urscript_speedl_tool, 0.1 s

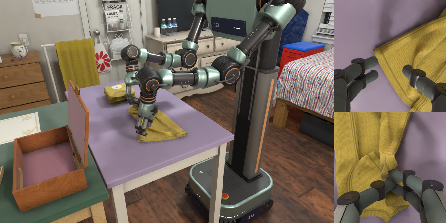R -153 478 1017, 12 92 -38, -89 -7 -45, 0, tips 0 -2 141, 12 7 145, -12 7 145. L -100 502 827, -13 97 22, 42 -15 90, 36, tips 0 27 146, 12 -26 147, -12 -26 147. Base. Camera 563, -1 46 89, 100 3 0

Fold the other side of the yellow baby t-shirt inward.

speedl(in_tool([0.040, 0.007, 0.018, 0.00, 0.00, 0.00]), a=5) # right
rq_move(255) # right
set_thumb([0.000, 0.000, 0.000]) # right
set_index([0.000, 0.000, 0.000]) # right
set_middle([0.000, 0.000, 0.000]) # right
speedl(in_tool([-0.028, -0.035, -0.010, 0.00, 0.00, 0.00]), a=5) # left
rq_move(182) # left
set_thumb([0.000, 0.000, 0.000]) # left
set_index([0.000, 0.000, 0.000]) # left
set_middle([0.000, 0.000, 0.000]) # left
set_base([-0.011, -0.036, 0.00])
